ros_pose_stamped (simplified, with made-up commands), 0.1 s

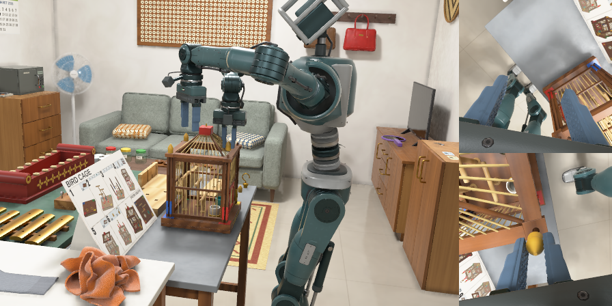R 317 105 330, 0 0 -100, -100 0 0, 19. L 399 330 432, 0 0 -100, 64 -76 0, 64. Base. Camera 51 1658 689, 16 -96 -24, -98 -18 5
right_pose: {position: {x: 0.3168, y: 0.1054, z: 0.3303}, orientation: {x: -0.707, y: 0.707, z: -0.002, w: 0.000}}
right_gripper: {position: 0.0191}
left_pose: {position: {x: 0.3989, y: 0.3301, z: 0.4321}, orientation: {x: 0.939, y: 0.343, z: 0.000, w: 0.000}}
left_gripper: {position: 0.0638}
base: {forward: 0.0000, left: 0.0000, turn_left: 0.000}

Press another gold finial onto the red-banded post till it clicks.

right_pose: {position: {x: 0.3176, y: 0.1067, z: 0.3303}, orientation: {x: -0.707, y: 0.707, z: -0.001, w: 0.002}}
right_gripper: {position: 0.0000}
left_pose: {position: {x: 0.3988, y: 0.3299, z: 0.4321}, orientation: {x: 0.939, y: 0.343, z: 0.000, w: 0.000}}
base: {forward: 0.0001, left: -0.0002, turn_left: 0.000}
